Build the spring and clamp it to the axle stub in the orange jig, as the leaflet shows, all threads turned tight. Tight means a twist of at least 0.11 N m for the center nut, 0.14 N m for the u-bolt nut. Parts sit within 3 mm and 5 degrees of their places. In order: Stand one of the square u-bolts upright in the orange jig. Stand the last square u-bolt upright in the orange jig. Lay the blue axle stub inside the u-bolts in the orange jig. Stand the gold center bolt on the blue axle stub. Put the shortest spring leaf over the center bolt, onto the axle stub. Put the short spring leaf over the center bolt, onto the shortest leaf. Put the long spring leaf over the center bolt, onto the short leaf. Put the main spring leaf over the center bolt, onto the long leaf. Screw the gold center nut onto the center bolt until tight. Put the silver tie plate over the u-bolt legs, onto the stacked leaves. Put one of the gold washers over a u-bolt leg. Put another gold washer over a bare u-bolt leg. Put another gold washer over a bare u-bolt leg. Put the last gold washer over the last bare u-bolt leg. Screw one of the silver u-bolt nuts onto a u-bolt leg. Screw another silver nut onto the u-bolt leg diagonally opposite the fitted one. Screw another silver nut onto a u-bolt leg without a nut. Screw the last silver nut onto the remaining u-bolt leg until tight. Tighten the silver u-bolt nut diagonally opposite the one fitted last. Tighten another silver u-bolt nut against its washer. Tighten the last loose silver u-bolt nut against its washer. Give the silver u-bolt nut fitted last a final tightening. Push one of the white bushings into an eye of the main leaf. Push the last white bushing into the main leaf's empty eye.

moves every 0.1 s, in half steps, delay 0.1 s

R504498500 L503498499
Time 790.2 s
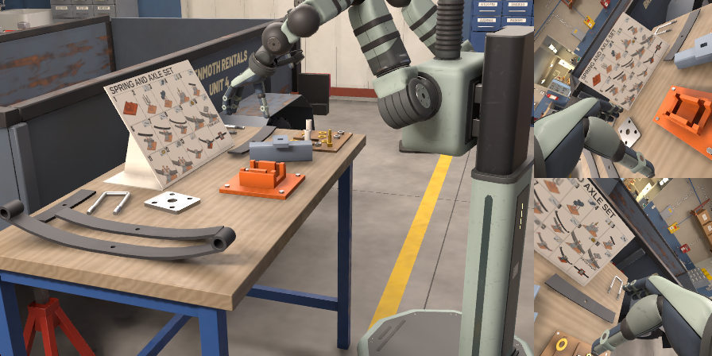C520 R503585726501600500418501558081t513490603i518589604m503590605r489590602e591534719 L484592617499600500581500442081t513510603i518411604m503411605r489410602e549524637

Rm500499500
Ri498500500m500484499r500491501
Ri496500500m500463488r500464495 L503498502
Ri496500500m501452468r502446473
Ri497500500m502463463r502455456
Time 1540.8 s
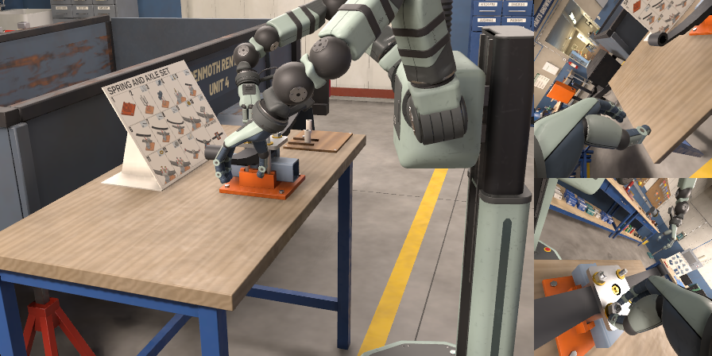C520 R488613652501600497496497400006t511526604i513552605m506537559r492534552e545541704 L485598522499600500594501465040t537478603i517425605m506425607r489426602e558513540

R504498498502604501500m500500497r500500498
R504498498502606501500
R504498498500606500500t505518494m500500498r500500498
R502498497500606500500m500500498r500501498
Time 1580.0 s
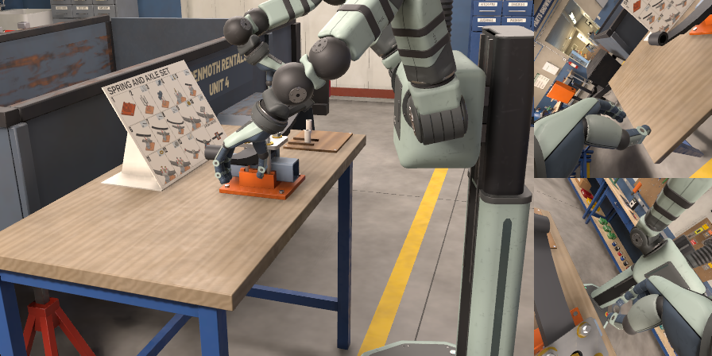C520 R504592645505600502600495496007t514525605i513552605m505538553r492536547e540528671 L485598522499600500594501465040t537478603i517425605m506425607r489426602e558513540

R471544446499496502500
R483558470
R495552490
R500534500
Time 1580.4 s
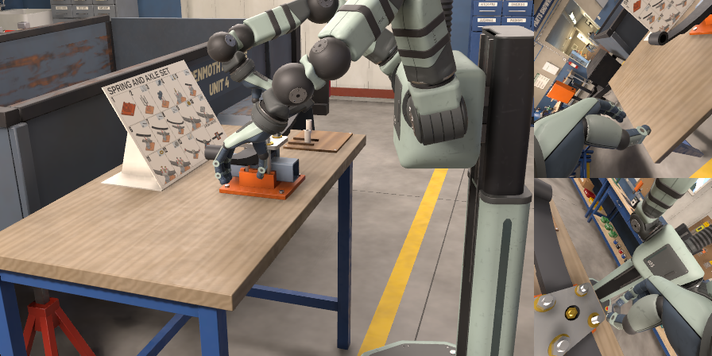C520 R496601632505600501600495499007t514525605i513552605m505538553r492536547e531538663 L485598522499600500594501465040t537478603i517425605m506425607r489426602e558513540

R503516502
R503506502
hold
R502500501
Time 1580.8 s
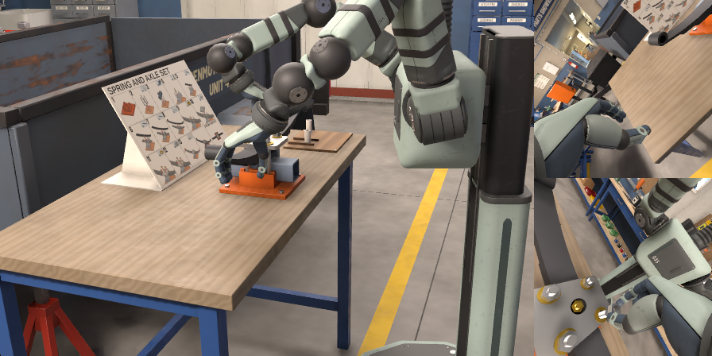C520 R496606632505600501600495498007t514525605i513552605m505538553r492536547e529539661 L485598522499600500594501465040t537478603i517425605m506425607r489426602e558513540

hold
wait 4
R504498505
R503498507
hold
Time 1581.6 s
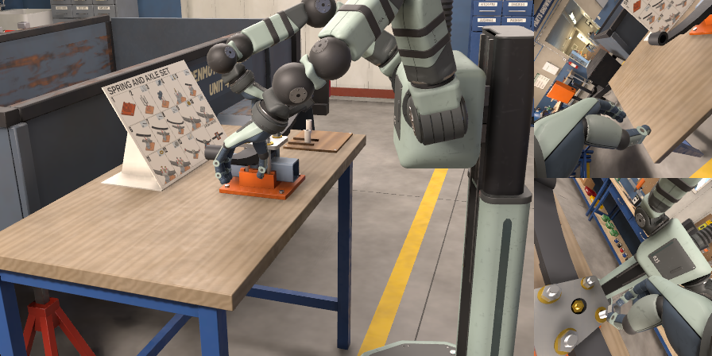C520 R496606632504600501600496498007t514525605i513552605m505538553r492536547e529539661 L485598522499600500594501465040t537478603i517425605m506425607r489426602e558513540

hold
hold
R502508501498498499500
R503516499
R502520501
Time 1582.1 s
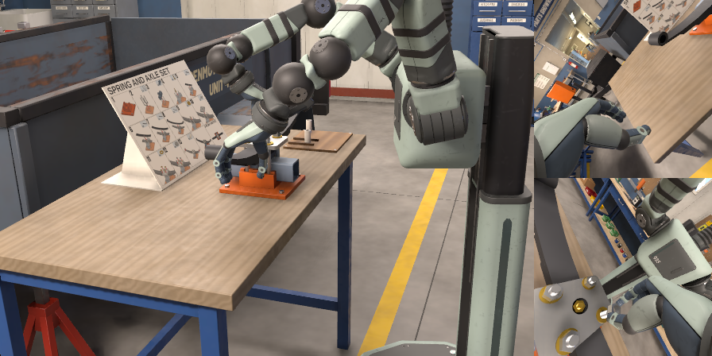C520 R496607632505600501600495499007t514525605i513552605m505538553r492536547e529539661 L485598522499600500594501465040t537478603i517425605m506425607r489426602e558513540

R503518502
R503516502
R503514502
R503510502
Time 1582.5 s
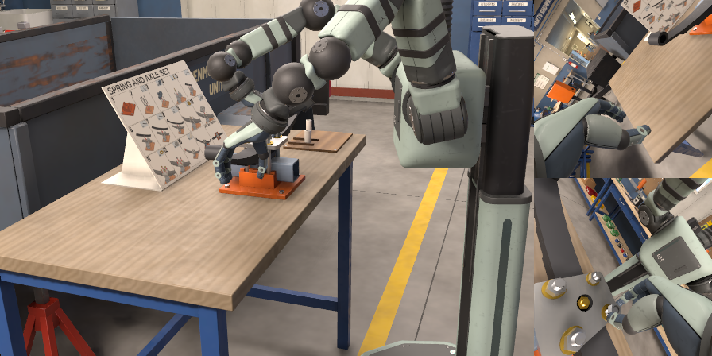C520 R496611632505600500600495499007t514525605i513552605m505538553r492536547e528541660 L485598522499600500594501465040t537478603i517425605m506425607r489426602e558513540

hold
hold
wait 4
R502502504500548500500t501517495i502484494
R502502504498594499500t501518494i502482493
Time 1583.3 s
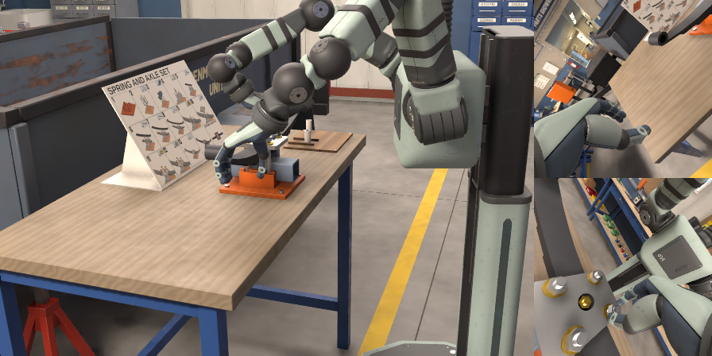C520 R496612632505600500600495499007t514525605i513552605m505538553r492536547e528541660 L485598522499600500594501465040t537478603i517425605m506425607r489426602e558513540

R501502506497614501500i503482493
R502502504499616502500
R503502502500616500500t503518494e550472589
R503502502501616498500t505518494
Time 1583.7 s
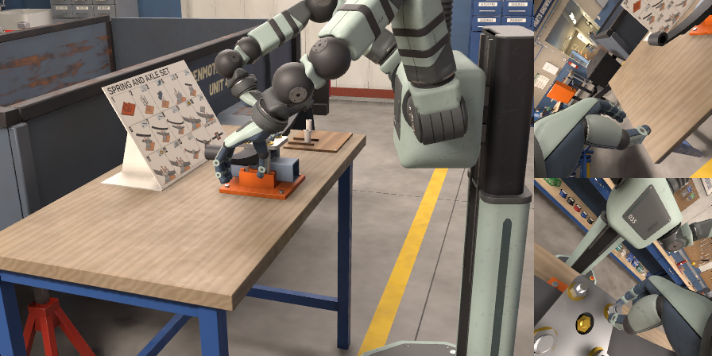C520 R496612632504600497573495432006t511526604i514552605m505538552r492536547e533536677 L485598522499600500594501465040t537478603i517425605m506425607r489426602e558513540

R503502502500616500500
R503502502500618500500
R503502502500618500500
R503502502500616500500
